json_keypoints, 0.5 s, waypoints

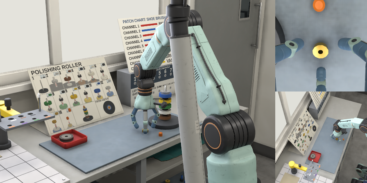R 466 -106 834, -1 0 -100, 17 99 -1, 62, tips 0 -39 146, 34 19 146, -34 19 147. Base. Camera -673 877 1457, 74 -61 -29, -64 -77 0
{"arm": {"points": [466.7, -105.3, 954.4, 458.7, -146.4, 834.6, 472.4, -65.3, 834.1], "thumb": [0.0, -39.3, 146.2], "index": [33.9, 19.3, 146.3], "middle": [-33.7, 19.5, 146.6]}, "base": [0.0, 0.0, 0.000]}

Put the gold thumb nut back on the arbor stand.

{"arm": {"points": [466.0, -105.6, 946.3, 459.5, -139.1, 826.6, 470.7, -73.3, 826.1], "thumb": [0.0, -31.6, 146.2], "index": [26.5, 15.5, 146.3], "middle": [-26.3, 14.6, 146.5]}, "base": [-0.1, 0.4, 0.000]}
